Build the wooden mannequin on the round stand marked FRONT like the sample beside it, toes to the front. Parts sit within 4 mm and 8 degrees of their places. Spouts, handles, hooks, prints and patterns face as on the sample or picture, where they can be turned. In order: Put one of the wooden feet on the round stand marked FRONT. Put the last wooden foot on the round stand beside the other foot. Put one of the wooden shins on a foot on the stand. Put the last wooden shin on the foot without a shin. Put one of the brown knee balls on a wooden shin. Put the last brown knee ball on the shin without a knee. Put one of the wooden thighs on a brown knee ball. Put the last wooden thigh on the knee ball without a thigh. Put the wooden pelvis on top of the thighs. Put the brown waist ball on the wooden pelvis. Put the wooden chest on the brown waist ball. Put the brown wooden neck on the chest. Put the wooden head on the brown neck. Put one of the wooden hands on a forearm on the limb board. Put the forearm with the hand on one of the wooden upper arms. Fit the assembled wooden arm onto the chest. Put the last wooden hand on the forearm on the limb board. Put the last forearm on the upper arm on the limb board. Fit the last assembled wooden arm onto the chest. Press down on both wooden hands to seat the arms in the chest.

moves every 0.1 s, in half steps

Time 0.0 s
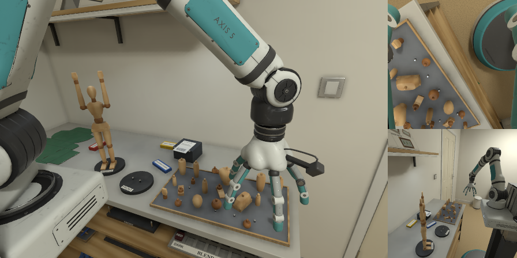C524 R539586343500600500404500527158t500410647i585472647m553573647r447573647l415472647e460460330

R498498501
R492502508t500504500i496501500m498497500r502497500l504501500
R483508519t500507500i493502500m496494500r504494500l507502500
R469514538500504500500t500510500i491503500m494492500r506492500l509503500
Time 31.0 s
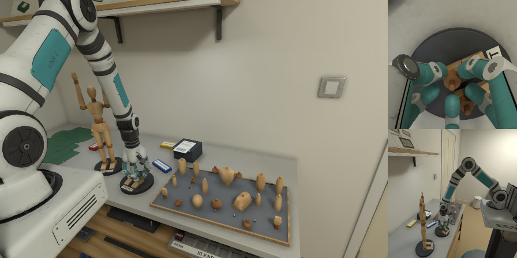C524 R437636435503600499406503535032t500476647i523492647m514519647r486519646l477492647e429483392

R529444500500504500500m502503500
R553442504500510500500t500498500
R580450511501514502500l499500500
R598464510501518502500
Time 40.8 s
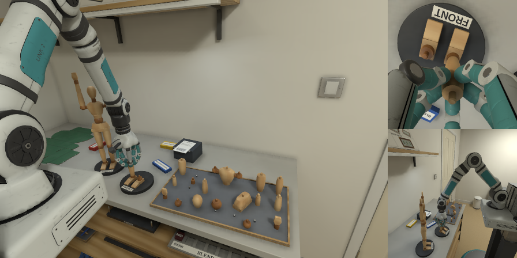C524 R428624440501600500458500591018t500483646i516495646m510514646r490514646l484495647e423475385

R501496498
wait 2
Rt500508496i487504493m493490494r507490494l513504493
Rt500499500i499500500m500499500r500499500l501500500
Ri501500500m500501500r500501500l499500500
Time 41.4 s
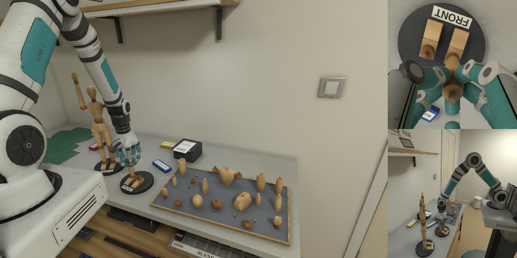C524 R428623440501600500458501591020t500483646i517495647m511515647r489515646l483494647e423475385

hold
Rt500500499i500500499m500500499r500500499l500500499
Rt500499499i501500499m501500499r500500499l500500499
Rt500495499i505498499m503503499r497504499l496498499
Rt500493500i506498499m504505499r496505499l493498499
Rt500495501i505498500m503504500r496505500l494498500
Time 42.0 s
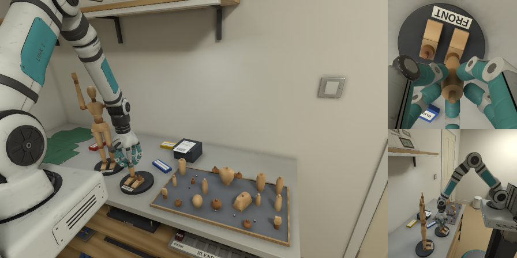C524 R428623440501600500458501591029t500477646i522493646m513518646r487519645l479493646e423475385

Ri502499501m501502501r499502501l497499500
Rr500500501
hold
hold
R501480498t500498500i502499500m501502500r499501500l498500500
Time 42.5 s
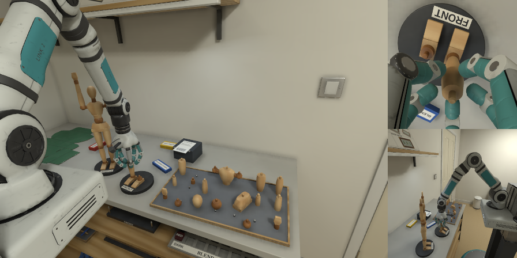C524 R428623440501600500458501591034t500475647i524492647m515520647r485521646l476492646e423475385

R503460497
R519442495500502500500
R539436489500506500500i501500500
R568446485500510500500
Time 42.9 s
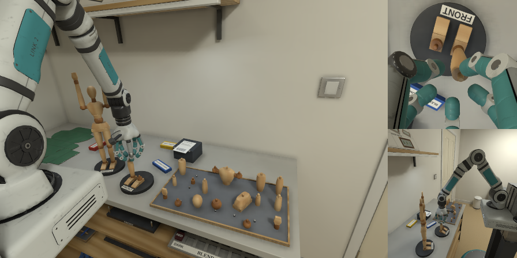C524 R432613439501600500460501592038t500473647i526491647m516522647r484522646l474492646e424468378

R592466481500512500500
R604482477500514500500
R606492477500514500500
R606494477500516500500
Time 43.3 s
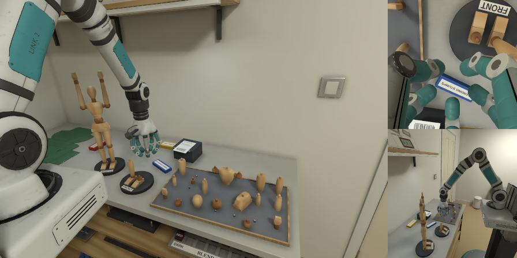C524 R450608436501600500468500595038t500473647i526492647m516522647r484522646l474492646e433466373

R604494477500516500500
R604494477500516500500
R606496477499516498500
R606496477499516498500
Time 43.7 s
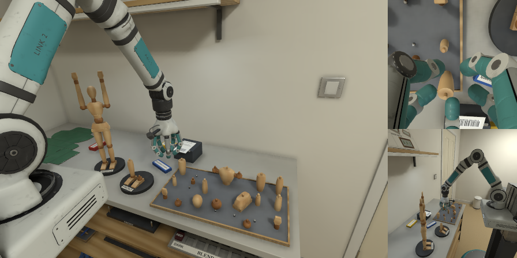C524 R475607431500600500481500598038t500473647i526492647m516522647r484522646l474492646e443468371

R604496477500516500500
R602496478500514500500
R598494479499512498500
R582496481
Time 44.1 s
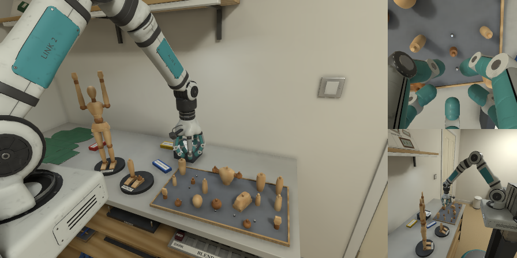C524 R497606427500600500491500600038t500473647i526492647m516522647r484522646l474492646e453471370

R560496485499504498500
R533498491
hold
hold
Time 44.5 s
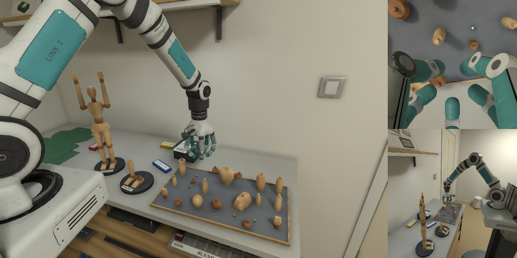C524 R505606425500600499493501600038t500473647i526492647m516522647r484522646l474492646e457473369

hold
hold
hold
R496498499
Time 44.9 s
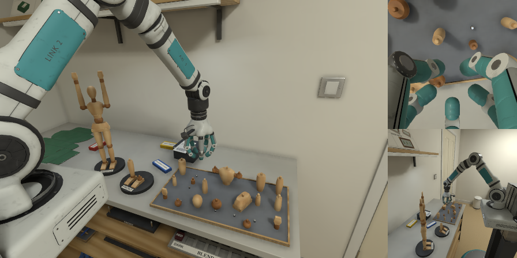C524 R505606425501600499493501600038t500473647i526492647m516522647r484522646l474492646e457473369

hold
hold
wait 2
R499508498e502510499
R499524498e502528499
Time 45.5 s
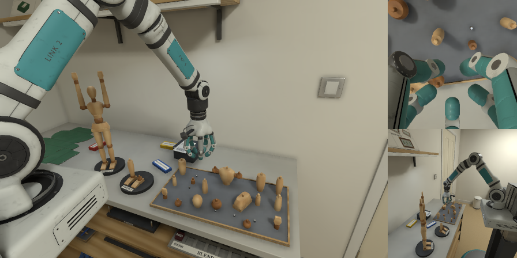C524 R505607425501600499493501600038t500473647i526492647m516522647r484522646l474492646e457473369

R499540498e502542499
R499546498e502546501
R499544498e502544501
R499532498e499538498
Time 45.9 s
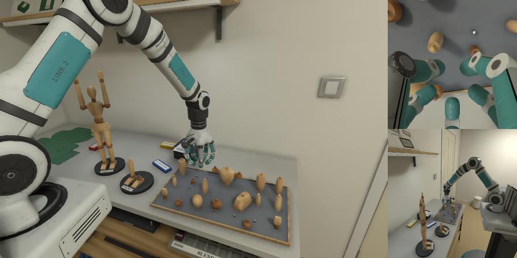C524 R505616425501600499493501600038t500473647i526492647m516522647r484522646l474492646e457483370

R499516498e499522496
hold
hold
hold
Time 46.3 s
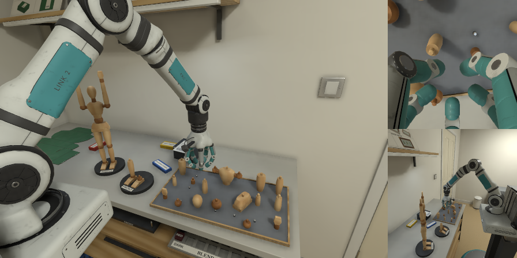C524 R505618425501600499493501600038t500473647i526492647m516522647r484522646l474492646e457485369

hold
R519498495
R543498490
R572500482501504502500
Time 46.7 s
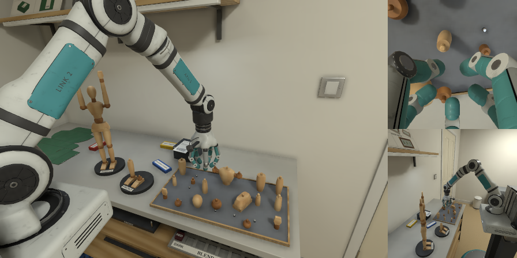C524 R511618424500600499493501600038t500473647i526492647m516522647r484522646l474492646e459486369

R592500479502510501500
R606498477502514499500
R610498478499516498500
R610500478500516500500
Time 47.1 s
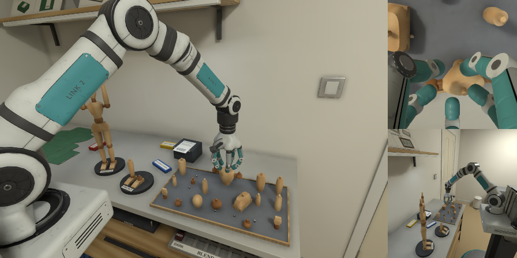C524 R531618420500600500502500600038t500473647i526492647m516522647r484522646l474492646e469493368

R609500476500518500500
R609498476502518499500
R609498476501518498500
R609498476499518498500
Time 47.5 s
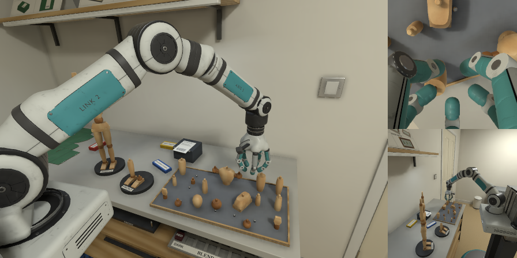C524 R554619416499600500515500599038t500473647i526492647m516522647r484522646l474492646e481505366

R606500477499516498500
R596502479502514499500
R586502482502510499500
R567506486499506498500
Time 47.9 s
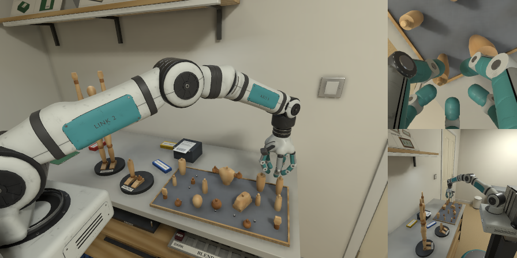C524 R578620411499600501526500597038t500473647i526492647m516522647r484522646l474492646e492523364

R541512491
R519510495
R506504498
hold
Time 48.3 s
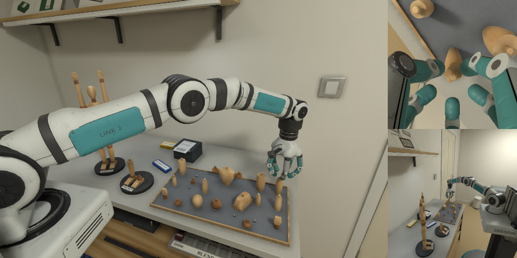C524 R582622410499600500526500597038t500473647i526492647m516522647r484522646l474492646e495533364

hold
hold
R498496499
hold
R498494499
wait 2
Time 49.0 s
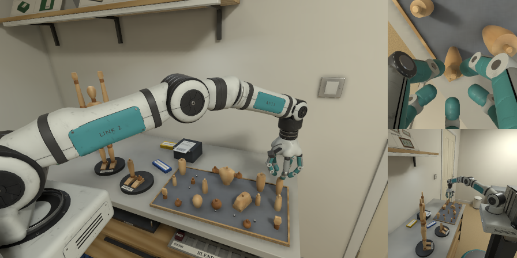C524 R582622411500600500526500597038t500473647i526492647m516522647r484522646l474492646e495532364

hold
R494510500500502500500
R492522500
R494534500
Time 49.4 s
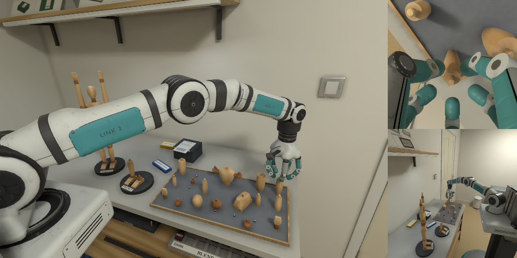C524 R581625411499600500527500596038t500473647i526492647m516522647r484522646l474492646e495533364

R498534499
R498530499
R498520499
hold
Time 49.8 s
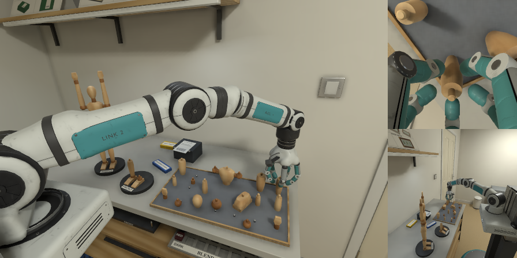C524 R581631411499600500527500596038t500473647i526492647m516522647r484522646l474492646e495537365

hold
R498498499
hold
R498498499
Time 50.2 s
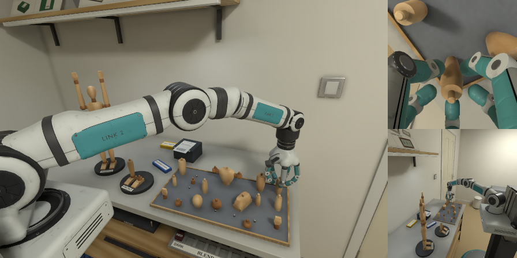C524 R581631411500600500527500596038t500473647i526492647m516522647r484522646l474492646e496538365

hold
Rt500503500i496501500m498497500r502498500l503501500
Rt500505500i495502500m497496500r503496500l504501500
Rt500505500i495502500m497496500l504501500
Rt500505500i494502500m497496500r503496500l504501500
Rt500505500i494502500m497496500r503496500l504501500
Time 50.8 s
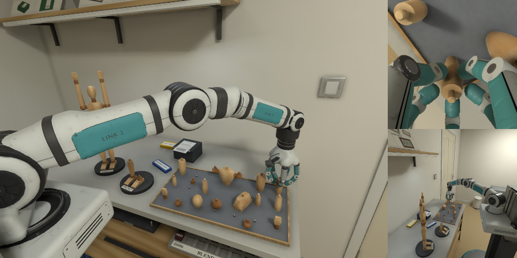C524 R581631411500600500527500596028t500478647i521493647m513518647r487518646l478493646e496537365

Rt500505500i494502500m497496500r503496500l504501500
Rt500505500i494502499m497496500r503496500l505501500
Rt500500499i499500499m497495500r500500499l505501500
Rt500502499i497501498m499498499r501498499l501500499
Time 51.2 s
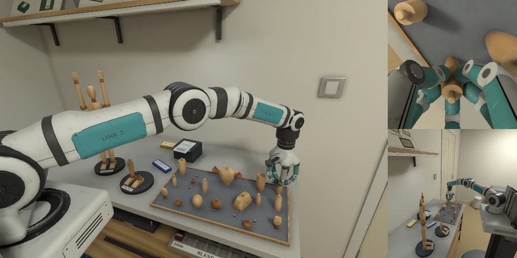C524 R581631411500600500527500596022t500482647i517495648m511515648r488516648l481494647e496537365

Rt500507496i490503495m495493495r506492495l507503496
Rt500512494i483505491m491488491r510487492l513505492
Rt500514492i480506488m488484488r512484489l518506489
R498488499t500514493i481506489m489485489
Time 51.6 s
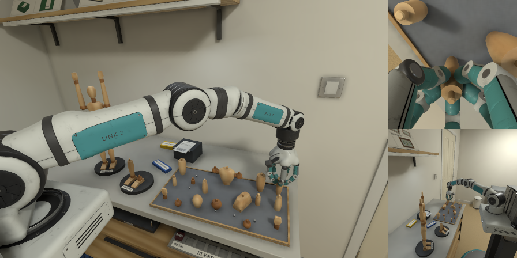C524 R581631411499600500527500596019t500483646i516495647m510514646r489515646l483494646e496538365

R498472499
R498446499
R496420499i481505489
R487402499
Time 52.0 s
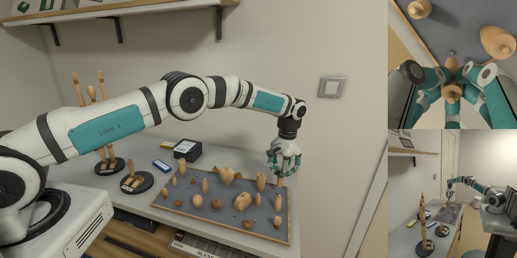C524 R581619411500600500527500596019t500483646i516496647m510514646r489515646l483494646e494531364

R469402502500498500500
R446418507
R420444512
R402470515500498500500
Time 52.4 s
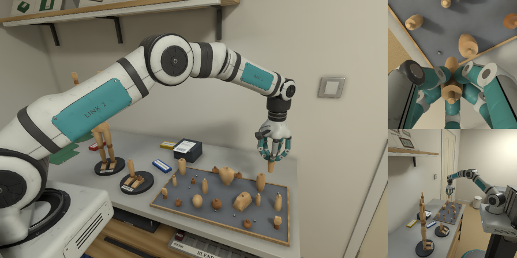C524 R568604413500600500526500597019t500483646i516496647m510514646r489515646l483494646e487511363

R393492517
R391504518
R391508518i481504489m490484489r511484490l516507490
R388506517500498500500
